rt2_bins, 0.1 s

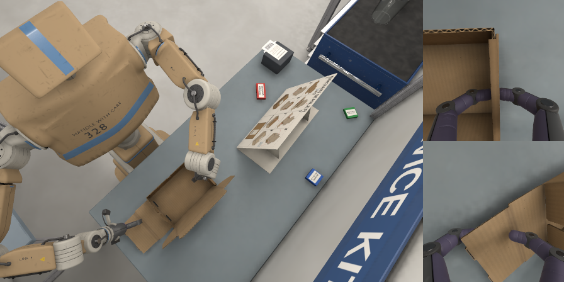R 337 -238 26, 2 38 -93, 49 80 34, 45, tips 0 -31 130, 0 30 131. L 404 108 56, -22 1 -98, 4 100 1, 4, tips 0 13 129, 0 -8 130. Base. Camera 601 -29 1049, -25 26 -93, 73 68 -1

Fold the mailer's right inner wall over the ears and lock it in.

0 130 134 139 128 124 139 164 128 128 128 128 128 128 126 128 125 129 120 129 255 128 128 128 128 128 128 128 128 128
